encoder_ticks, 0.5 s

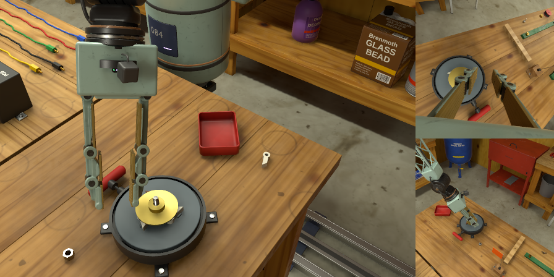R joints -34 36 118 4 -6 -25, 735 474 128, 45 30 -84, 78 -60 20, 44. Torso joints 151. Camera 963 853 660, -55 -45 -70, -62 78 -1
1660,2461,3385,2088,1976,1761,44,151

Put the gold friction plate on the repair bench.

1619,2486,3517,2049,1681,2038,44,151
